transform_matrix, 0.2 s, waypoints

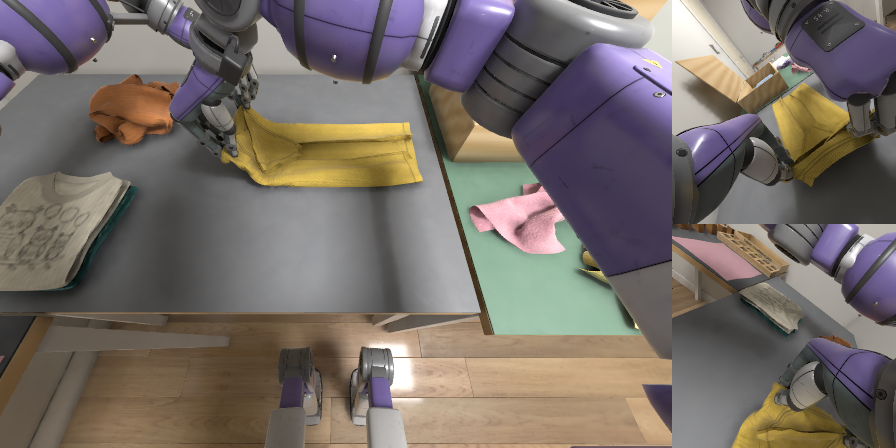R 477 186 83, 0 -7 -100, 0 100 -7, 0, tips 14 39 125, 21 54 127, 4 52 125, -12 47 122. L 614 186 84, 0 -7 -100, -4 100 -7, 0, tips 15 -41 125, 22 -53 126, 5 -52 125, -13 -47 122. Base. Head 0 62. Camera 188 0 361, 47 0 -88, 0 -100 0
right matrix: -1.000 -0.001 0.000 0.477 -0.001 0.998 -0.066 0.186 0.001 -0.066 -0.998 0.083; gripper: 0.000; thumb: 0.014 0.039 0.125; index: 0.021 0.054 0.127; middle: 0.004 0.052 0.125; ring: -0.012 0.047 0.122
left matrix: -0.999 -0.037 0.000 0.614 -0.037 0.997 -0.069 0.186 0.002 -0.069 -0.998 0.084; gripper: 0.000; thumb: 0.015 -0.041 0.125; index: 0.022 -0.053 0.126; middle: 0.005 -0.052 0.125; ring: -0.013 -0.047 0.122
base: 0.000 0.000 0.000
head: -0.001 1.083

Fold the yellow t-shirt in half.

right matrix: -1.000 -0.002 -0.009 0.477 -0.001 0.998 -0.057 0.167 0.009 -0.057 -0.998 0.103; thumb: 0.020 0.074 0.107; index: 0.019 0.031 0.116; middle: 0.005 0.042 0.120; ring: -0.013 0.047 0.122
left matrix: -0.999 -0.046 0.001 0.615 -0.046 0.997 -0.061 0.167 0.002 -0.060 -0.998 0.104; thumb: 0.019 -0.075 0.107; index: 0.019 -0.032 0.116; middle: 0.005 -0.044 0.120; ring: -0.013 -0.048 0.122
